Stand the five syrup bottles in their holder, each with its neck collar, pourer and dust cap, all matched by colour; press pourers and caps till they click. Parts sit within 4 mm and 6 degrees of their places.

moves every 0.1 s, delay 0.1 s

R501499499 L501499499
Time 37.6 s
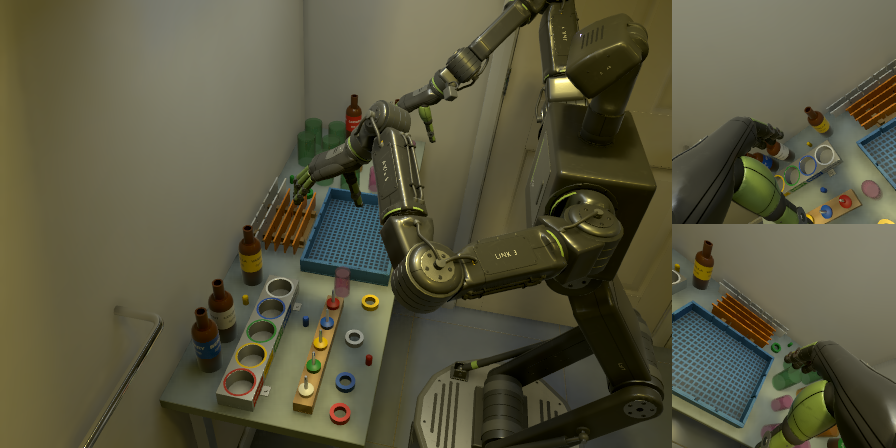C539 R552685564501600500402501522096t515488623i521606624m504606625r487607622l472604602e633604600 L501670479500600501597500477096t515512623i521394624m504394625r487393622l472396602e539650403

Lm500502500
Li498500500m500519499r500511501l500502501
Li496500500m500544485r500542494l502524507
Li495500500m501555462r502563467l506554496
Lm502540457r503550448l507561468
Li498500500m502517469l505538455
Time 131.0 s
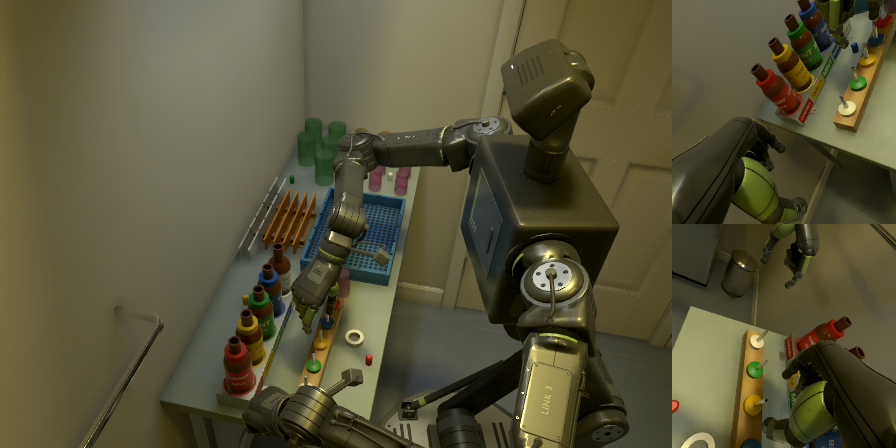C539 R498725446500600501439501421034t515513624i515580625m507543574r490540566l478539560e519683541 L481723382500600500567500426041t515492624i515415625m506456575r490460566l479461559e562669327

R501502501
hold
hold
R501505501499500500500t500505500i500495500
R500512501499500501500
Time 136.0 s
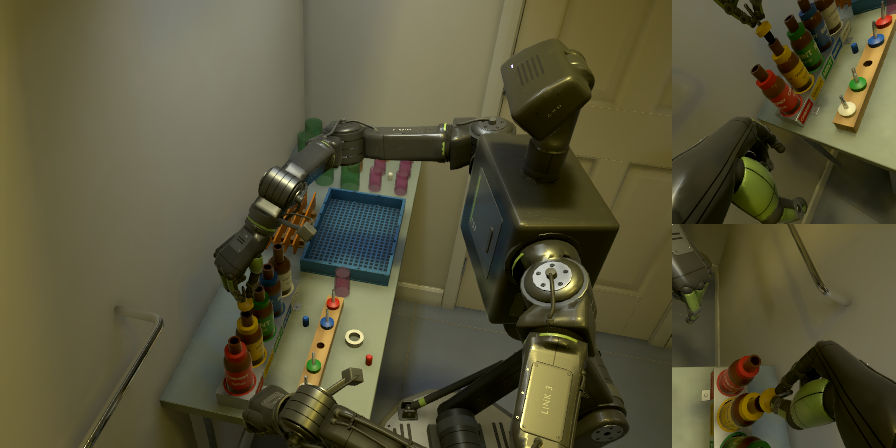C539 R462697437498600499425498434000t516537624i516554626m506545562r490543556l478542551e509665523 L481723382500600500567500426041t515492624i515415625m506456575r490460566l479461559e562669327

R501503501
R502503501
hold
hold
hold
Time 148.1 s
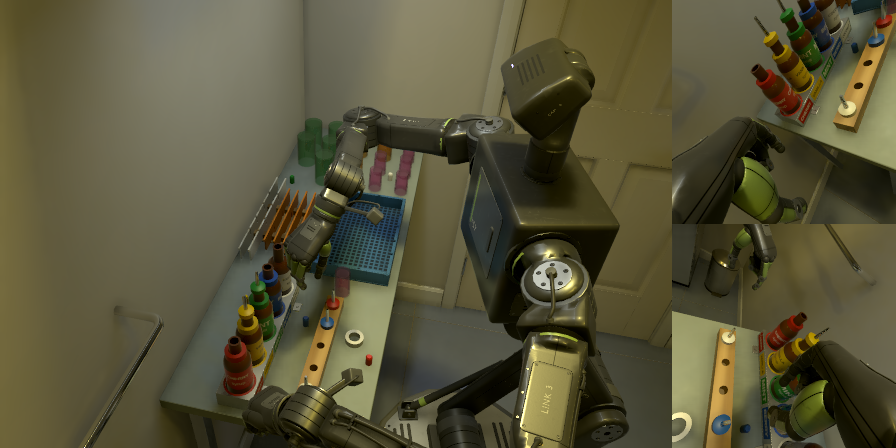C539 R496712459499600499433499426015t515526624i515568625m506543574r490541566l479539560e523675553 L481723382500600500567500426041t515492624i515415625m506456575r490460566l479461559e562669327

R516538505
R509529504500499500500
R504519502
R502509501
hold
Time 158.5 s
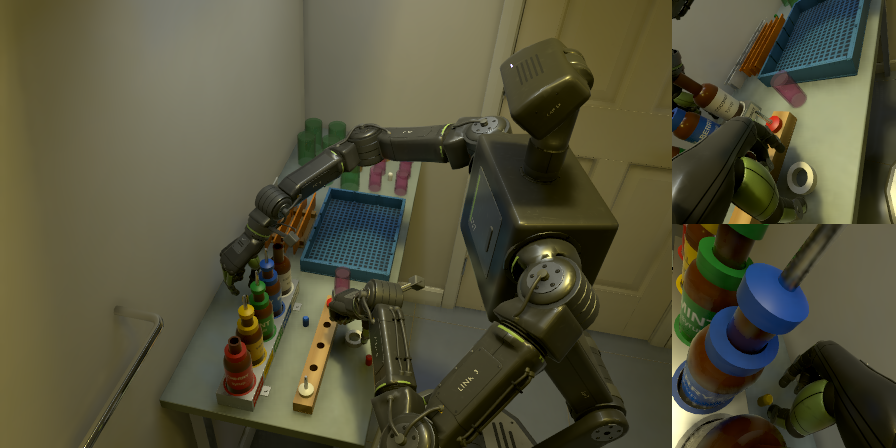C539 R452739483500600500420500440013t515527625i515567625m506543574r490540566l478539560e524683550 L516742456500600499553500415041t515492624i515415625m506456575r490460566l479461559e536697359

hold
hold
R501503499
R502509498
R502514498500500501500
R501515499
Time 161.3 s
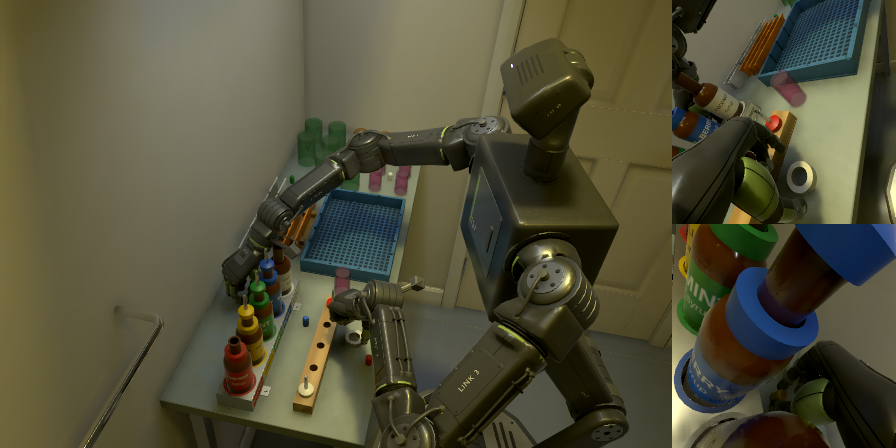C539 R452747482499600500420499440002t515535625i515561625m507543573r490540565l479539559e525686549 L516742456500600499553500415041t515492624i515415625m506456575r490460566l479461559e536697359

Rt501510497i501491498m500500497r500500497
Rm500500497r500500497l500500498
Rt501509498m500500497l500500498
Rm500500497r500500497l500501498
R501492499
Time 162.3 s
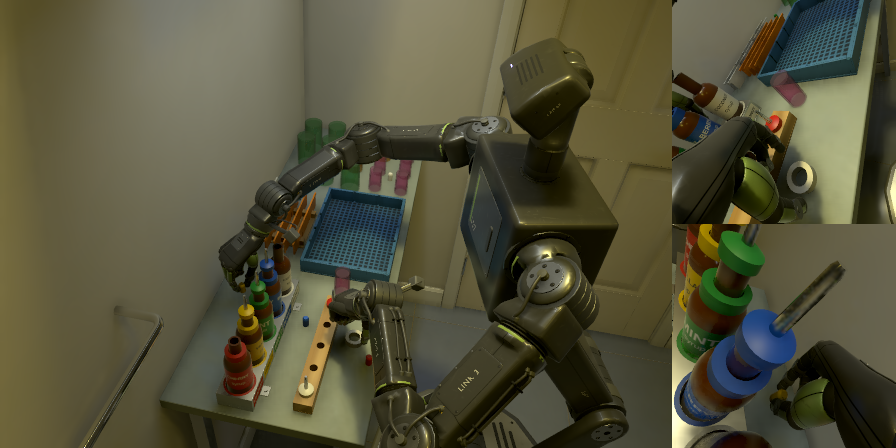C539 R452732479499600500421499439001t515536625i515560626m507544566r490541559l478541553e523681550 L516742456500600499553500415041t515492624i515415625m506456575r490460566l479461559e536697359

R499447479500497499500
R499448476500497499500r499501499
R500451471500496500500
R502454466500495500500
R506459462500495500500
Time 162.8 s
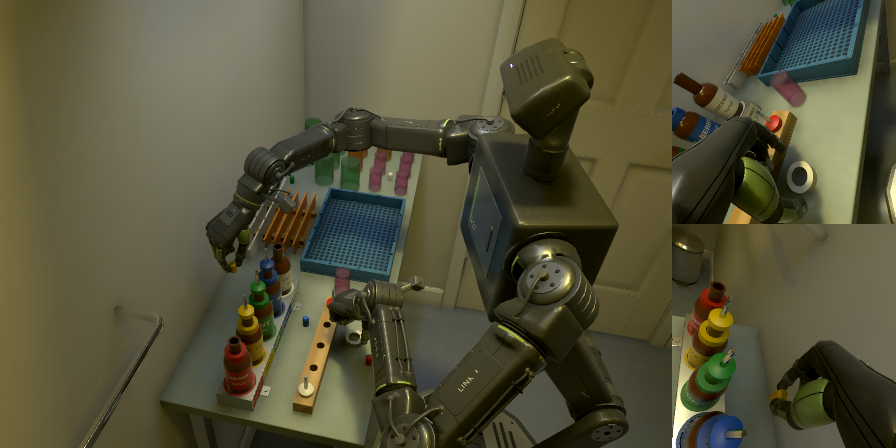C539 R451702464500600500426500433002t515536625i515560626m507545564r490542557l478541552e514666540 L516742456500600499553500415041t515492624i515415625m506456575r490460566l479461559e536697359

R510464458500496500500
R514472456500497500500
R518482455500497500500
R517491462500497500500
R512497473
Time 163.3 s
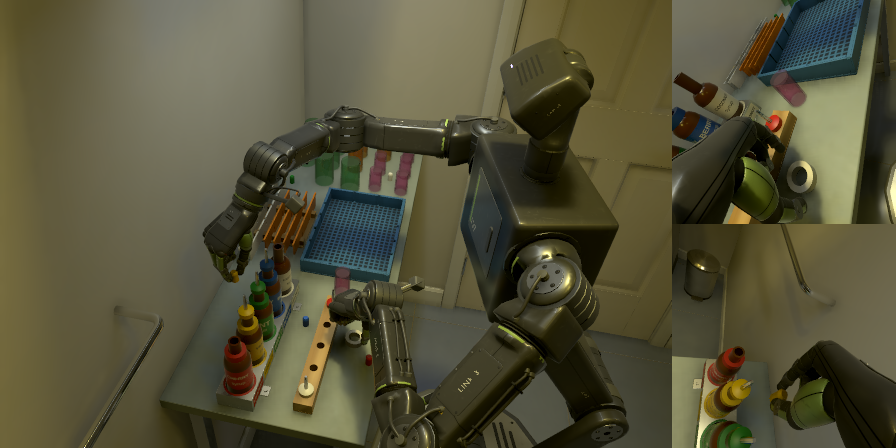C539 R458689442500600500430500428002t515536625i515560626m507545564r490542557l478541552e509659527 L516742456500600499553500415041t515492624i515415625m506456575r490460566l479461559e536697359

R507499485
hold
R501499500
hold
hold
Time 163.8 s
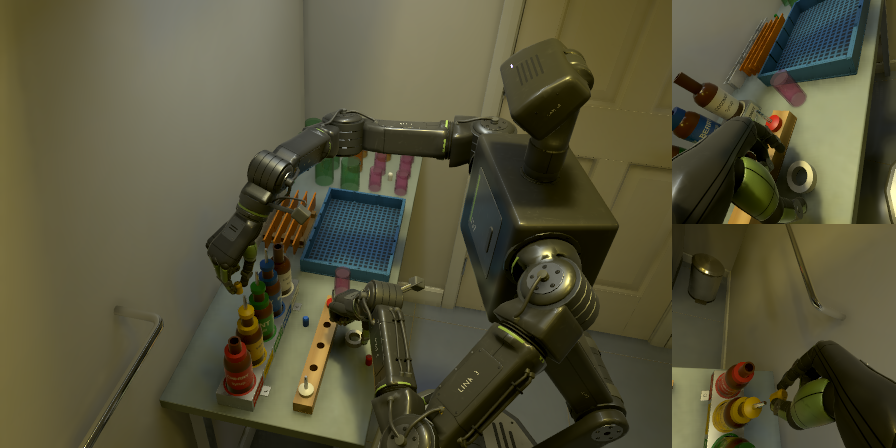C539 R460689436500600500431500428002t515536625i515560626m507545564r490542557l478541552e508658521 L516742456500600500553500415041t515492624i515415625m506456575r490460566l479461559e536697359

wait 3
R501499502
Rt502509497
hold
R502499500
R502500500500500501500
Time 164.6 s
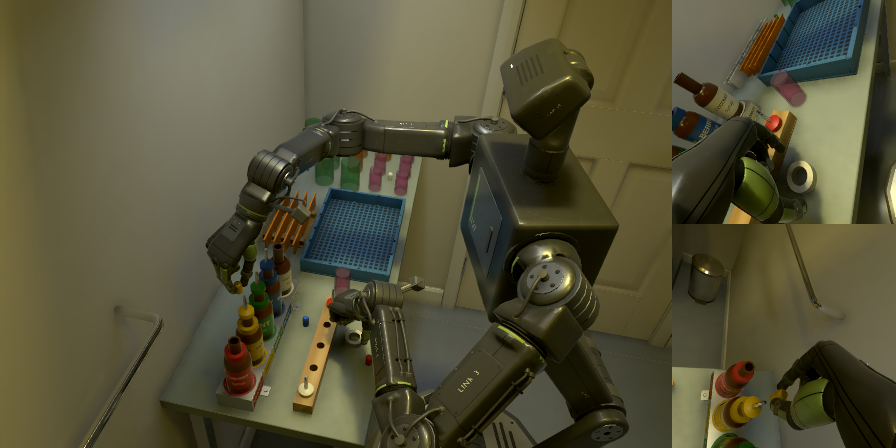C539 R460689437500600500431500428001t515536625i515561626m507545564r490542557l478541552e508658521 L516742456500600499553500415041t515492624i515415625m506456575r490460566l479461559e536697359

R504501501498500502500
R505501502496500503500
R506502503495500503500
R506504502496500503500
R504505501
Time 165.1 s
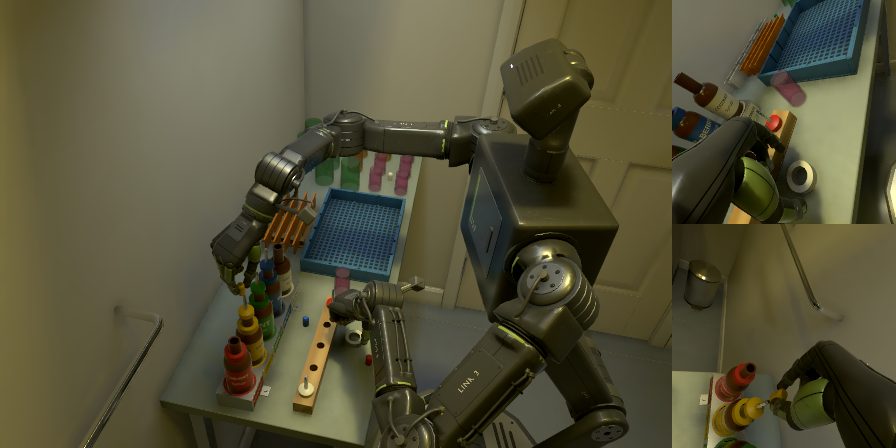C539 R462691437496600494431493428001t515536624i515561626m507545564r490542557l478541552e509661526 L516742456500600500553500415041t515492624i515415625m506456575r490460566l479461559e536697359

R502505501
R501505500
R501504500
hold
Rt502508498
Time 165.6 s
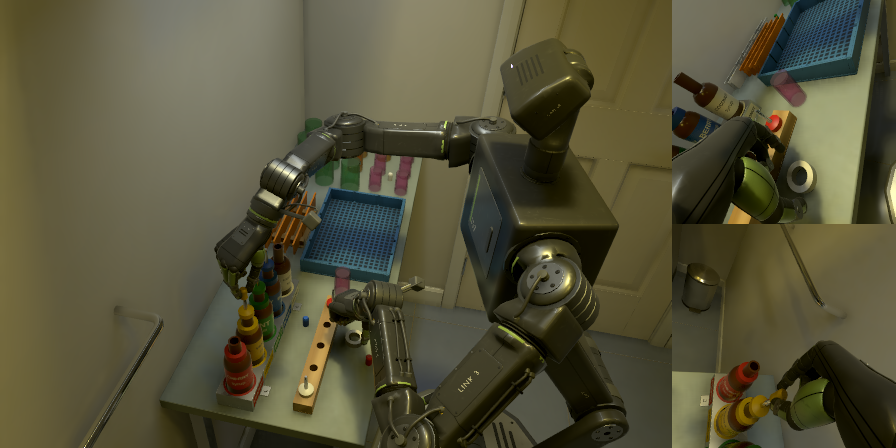C539 R462693437495600493431492428001t515536624i515561626m507545564r490542557l478541552e510662527 L516742456500600499553500415041t515492624i515415625m506456575r490460566l479461559e536697359

hold
hold
R501502501
R501506501
R501507500
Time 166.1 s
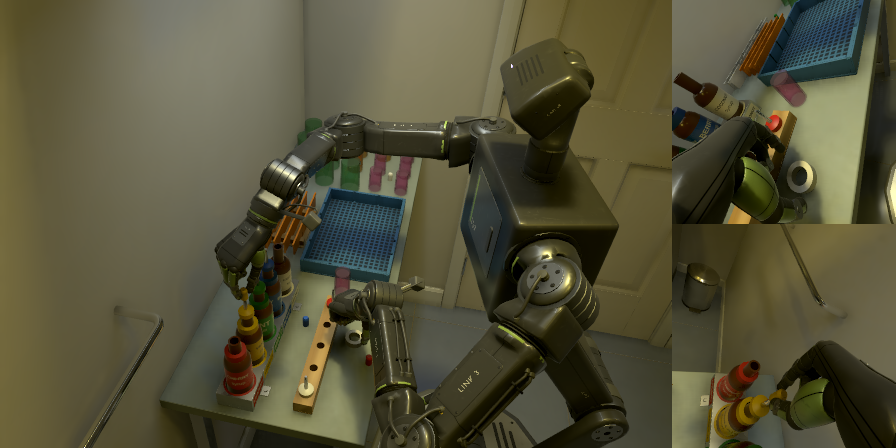C539 R462694437495600493431492428002t516536625i515560626m507545564r490542557l478541552e510663527 L516742456500600499553500415041t515492624i515415625m506456575r490460566l479461559e536697359

R501505500
hold
hold
Rt500506499i501493498 L501504500501500500500t500495500i500505500
R501499500t500502499i500498499 L501509500
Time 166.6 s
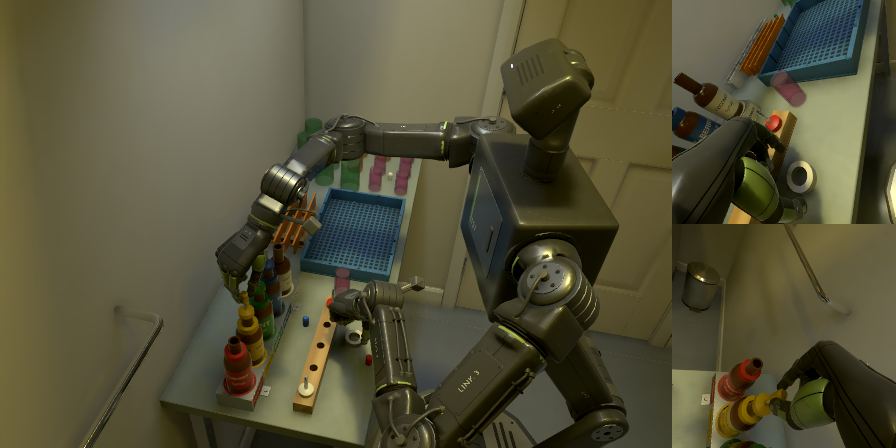C539 R462696437495600493431492428002t516536625i515560626m507545564r490542557l478541552e510664527 L516742456500600499553500415041t515492624i515415625m506456575r490460566l479461559e536697359

Rt500499500i500501500 L501512500t500495500i500505500
Rt500497500i499503500 L501512500t500496500i500505500
R501497501t500495500i499505500 L502511500t500497500i500505500m500500499
R501496501t500492499i500507499m500500502r500499504l500500502 L501508500t500497500i500505500
R501496501t500494500i500503500m500497505l501498505 Lt500496500i500505500
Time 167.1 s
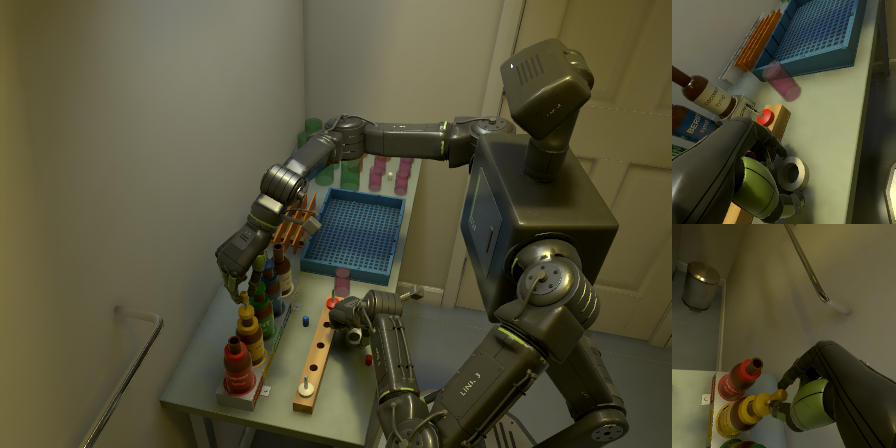C539 R462696437495600494431492428007t516533625i515563626m507545564r490542557l478541552e510664527 L516748456500600500552500415030t515485624i515423625m506456575r490460566l479461559e539700359

Rt500497500i500501500m500499507 Lt500496500i500505500
R501498500i500499500r500500502l500500503 Lt500496500i500506500
Rm499501504r500500502l500500502 Lt500500501i500502500
Lt501494499i501506498m500500499r500500499
Rm500500502r500500502 Lt501489498i502511497m500500497r500500497l500500497
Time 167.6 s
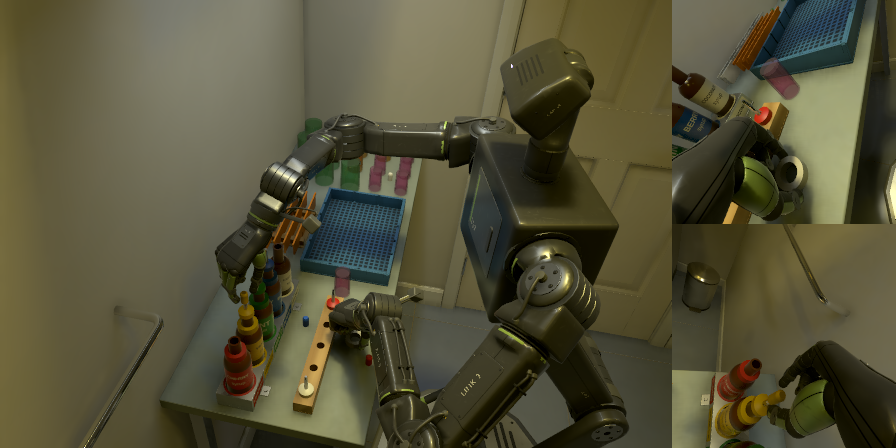C539 R462695437495600493431492428013t515527625i515567625m507543572r490541562l478540558e510663527 L516749456500600500553500415025t515482625i515428626m506456574r490460566l479461559e539700359

Rm500500502r500500502l501500501 Lt501485497i502513497l501500497
Lm500500497r500500497
Rl500499501 Lt500488498i500511498m500500497r500500497l501499498
Rr500499501l500499501 Lt500494499i500507499m500500497l501499498
R502495501 Lm500500497r500500497l500500498
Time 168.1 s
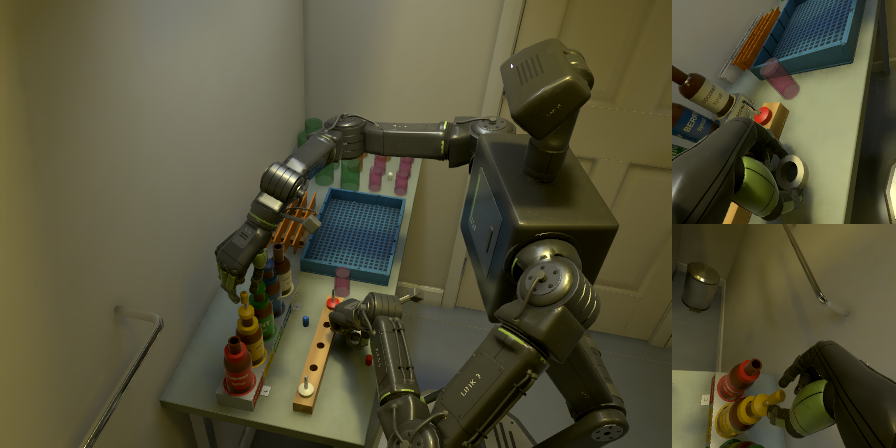C539 R462695437495600493431492428013t515527625i515567625m506543574r490541565l479540559e510663527 L516749456500600500553500415023t515480624i516429625m506456570r490460562l479461556e539700359

R502488501 Lm500500497l500500498
R502483504 Li501507499m500500497r500499498
R505483511499501500500
R509484523499502500500 Lt501493499l500499499
R512485537500504500500 Lm500499499r499499499
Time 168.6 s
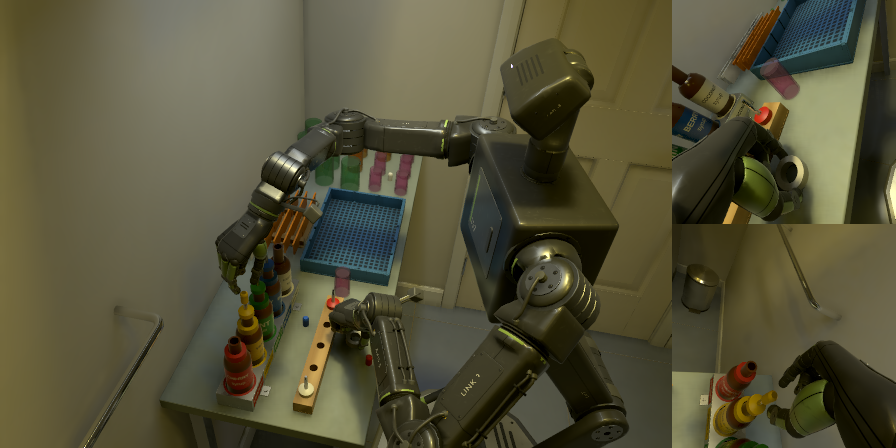C539 R463689439495600493430491429013t515527625i515567625m506543574r490540566l478539560e510661529 L516749455500600500553500415024t515481624i515429625m506456565r491459559l479460553e539700359

R514487547500505500500e514500539
R514490551500505501500
R514495551501505502500 L501493501
R515500551502506502500 L500481501e491491500
R515502550502506503500 L493467505e483484504
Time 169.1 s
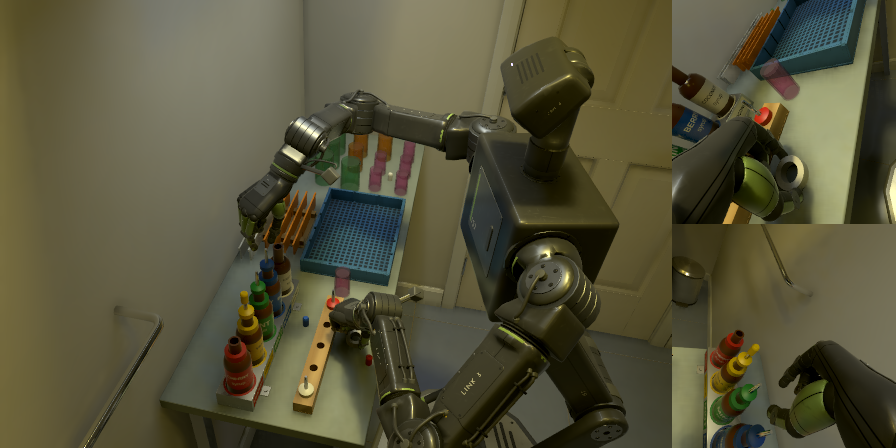C539 R471684466491599494424490436013t515527625i515567625m506543574r490540566l478539560e522660555 L516747456500600500553500415024t515481624i515429625m506455564r490459558l479459552e537698359

R515503550502506503500 L485457510500499500500e477480511
R516504551502506502500 L479453515500498500500
R517507550502506502500 L475455518
R517508549502506502500 L471457520500498500500
R518509548502507502500 L469459520
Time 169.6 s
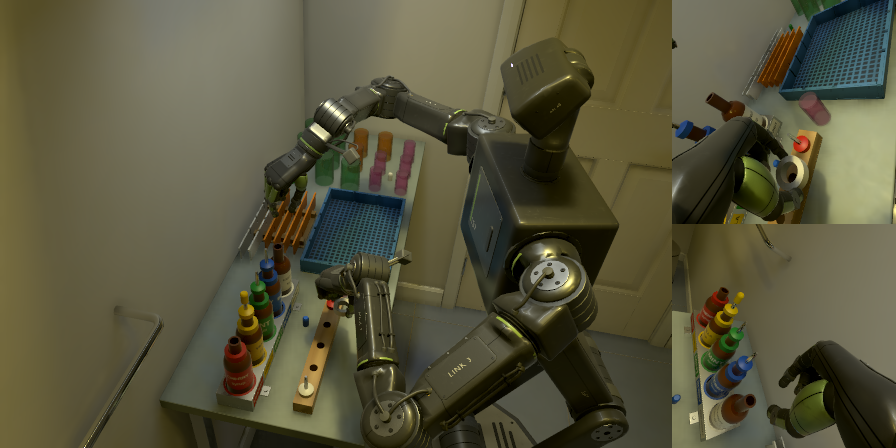C539 R479687495485599499417487445013t515527625i515567625m506543574r490540566l478539560e543661576 L505724463500600500554500416024t515481624i515429625m506455564r490459558l479459552e524687369

R519510548502507502500 L467461521500498500500
R519510546501506502500 L466464522500497501500
R520511546501506502500 L464467522500497501500
R521512546502507502500 L461471523500497500500t500491499i501508499r500499499
R522513545502507502500 L460479523500497500500t500492499
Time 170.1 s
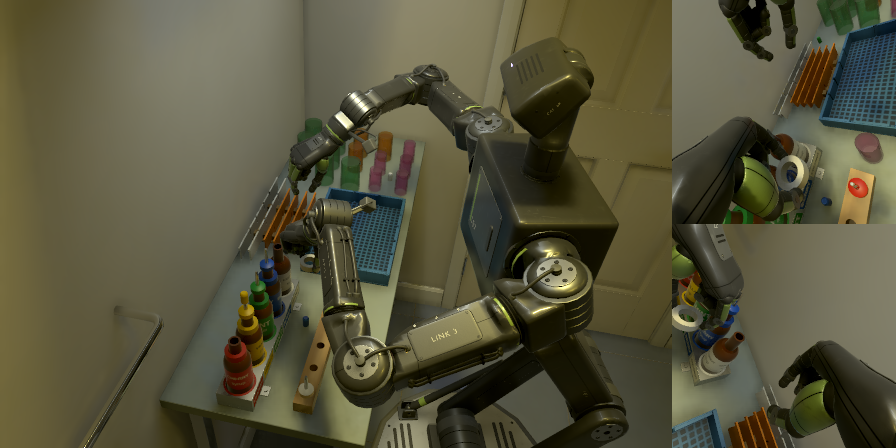C539 R489694522481598503412485456013t515527625i515567625m506543574r490540566l478539560e573657588 L486705476500600500558500419024t515481624i515429625m506455564r490458558l479459552e514675386

R523514544502507501500 L460488523500497501500t500491498i501509498m500500499l500499499
R523514544502507501500 L466496519t500489498i501511497r500499499
R524515544502507502500e550483497 L476503513501498501500t501488498i502513497e497494522
R526515543502507502500 L487506506t501486498i502513497
R526515542502507502500 L496503501t502484497i502515497
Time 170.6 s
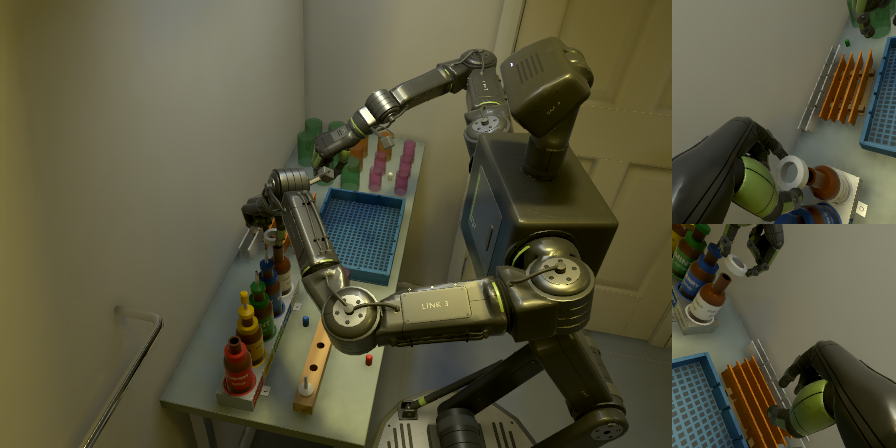C539 R500702544479597509407483467013t515527625i515567625m506543574r490540566l478539560e597649588 L468701487501600500562499421023t515481624i515430625m506455563r490457557l478458551e512670399

R527516542502507501500 Lt501487498i501512498m500500499r500500499
R527516542503507501500 Lt501492499i501508499l500500499
R527517541503507502500e526484488 Lt500494499i500506499
R528517540502507502500e520481488 Lm500500501r500500501l500501500
R529517540502507501500e518487489 Ll501501501
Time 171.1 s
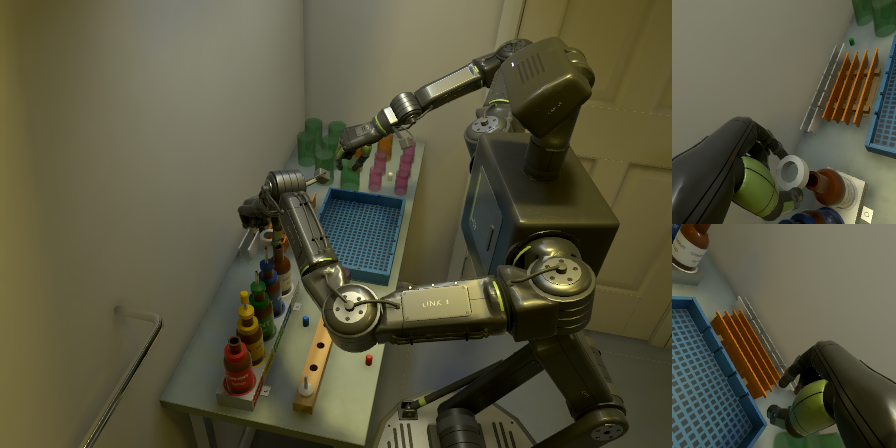C539 R515711568477596516404481479013t515527625i515567625m506543574r490540566l478539560e617640582 L467702487500600500562500421023t515480624i515429626m506455562r490457556l478458551e512670399

R530517539503507501500e519499490 Lt501493499
R530517538503508502500e520506491
R531517538503508502500e520509491
R531517538504507502500
R531517537505507502500
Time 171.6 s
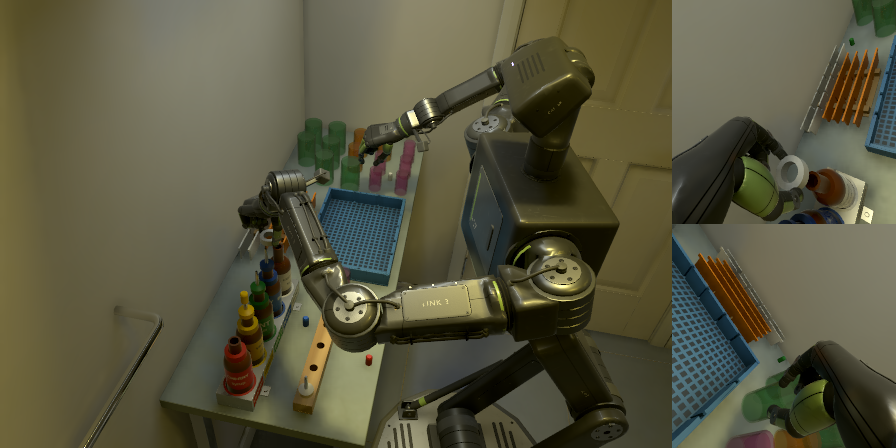C539 R531721591477595523403478492013t515527625i515567625m506543574r490540566l478539560e628639576 L467702487500600500562500421024t515481624i514429625m506455563r490457557l479459552e512670399

R531516536504507501500
R529514534503507501500
R523510529502506501500
R515506521501504500500
R508502512
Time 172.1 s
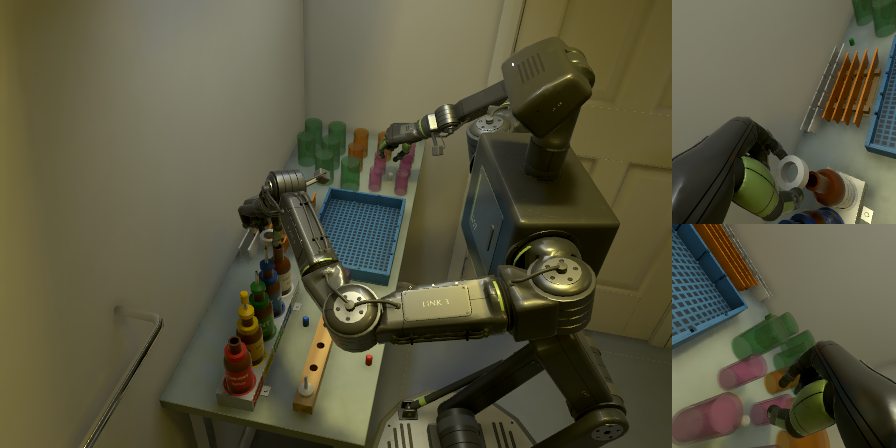C539 R547730612478592532403475504013t515527625i515567625m506543574r490540566l478539560e635645572 L467702487500600500562500421024t515481624i514429625m506455563r490457557l479459552e512670399

R503500504
hold
hold
Lt499493499m500500501
hold
hold
